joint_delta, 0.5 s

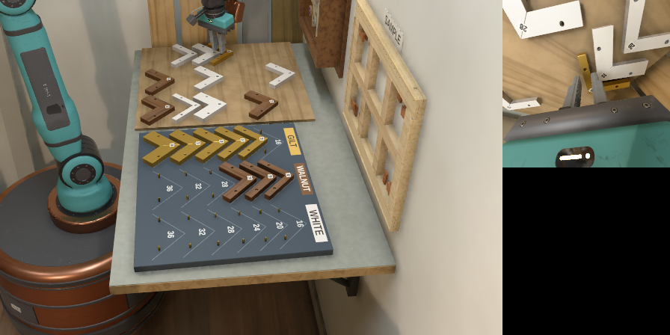R joints -10 -11 113 3 73 -30, 546 97 59, 8 7 -99, -63 77 0, 20. Camera 254 -1600 946, 18 76 -62, 97 -23 0

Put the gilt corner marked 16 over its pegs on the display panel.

R506489511512478491500
